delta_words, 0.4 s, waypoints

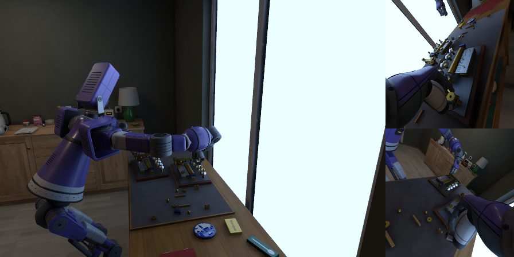R 29 543 1221, 0 100 0, -57 0 82, 0, tips 17 39 106, 19 51 107, 6 43 68, -10 41 61. L -422 652 1665, 1 100 1, -92 1 38, 18, tips 16 -30 124, 24 -64 125, 6 -63 125, -10 -41 57. Base. Camera 748, 0 27 96, 100 0 0

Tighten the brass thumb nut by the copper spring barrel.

R right 0t500501500i501498499m500500500r500500500 L right 1 near 1 cw 46 close 15t499486496i499506499m500506498r500500499
